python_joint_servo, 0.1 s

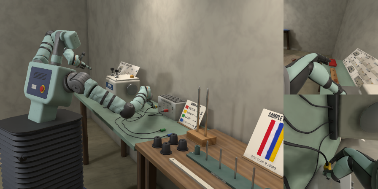R joints 41 56 -15 95 71 -56 -40, 667 -327 33, 62 -30 -72, 43 90 -1, 7, tips 13 24 105, 13 51 105, 6 38 53. L joints 152 61 -112 144 116 -129 -105, 485 172 278, 85 -14 -51, -16 -99 1, 81, tips 13 10 103, 18 -89 104, 3 -89 105. Torso joints 120. Base. Camera -901 -1588 613, 73 64 -24, 66 -75 0
right.servo_j([0.721, 0.971, -0.256, 1.656, 1.243, -0.974, -0.697])
right.gripper.move(0.007)
right.move_thumb(0.013, 0.024, 0.105)
right.move_index(0.013, 0.051, 0.105)
right.move_middle(0.006, 0.038, 0.053)
left.servo_j([2.650, 1.064, -1.947, 2.517, 2.023, -2.259, -1.834])
left.gripper.move(0.081)
left.move_thumb(0.013, 0.010, 0.103)
left.move_index(0.018, -0.089, 0.104)
left.move_middle(0.003, -0.089, 0.105)
torso.move(0.120)
base.move(0.000, 0.000, 0.000)

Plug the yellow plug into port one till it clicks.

right.servo_j([0.748, 0.964, -0.265, 1.610, 1.258, -0.966, -0.730])
right.gripper.move(0.000)
right.move_thumb(0.014, 0.039, 0.100)
right.move_index(0.015, 0.038, 0.100)
